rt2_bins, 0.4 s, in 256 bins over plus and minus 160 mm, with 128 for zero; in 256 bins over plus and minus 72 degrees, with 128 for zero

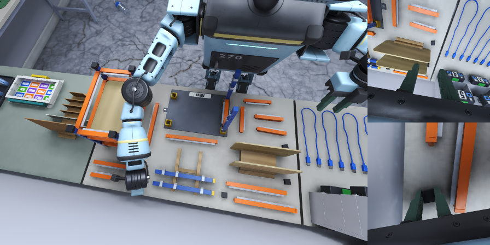R 668 -381 15, 8 -26 -96, -95 -30 0, 23. L 329 263 328, 21 1 -98, -2 100 0, 39. Base. Camera 629 -130 834, -33 -10 -94, -18 98 -5

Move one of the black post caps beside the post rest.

0 126 136 156 128 128 128 255 128 128 128 128 128 128 165 128 128 128
